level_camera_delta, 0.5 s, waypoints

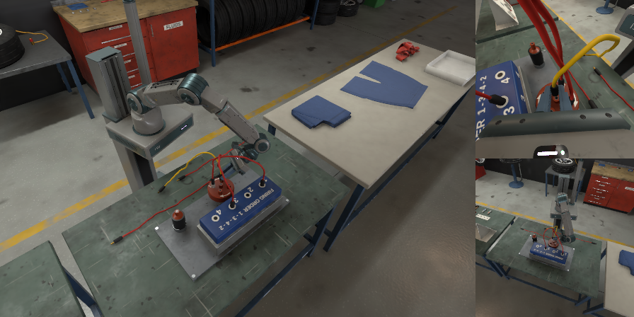R -34 933 807, -72 63 -29, -37 0 93, 14. Base. Camera 1117, 3 71 70, 100 -4 0

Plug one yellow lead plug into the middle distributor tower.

R501520501501500499486 B500500500
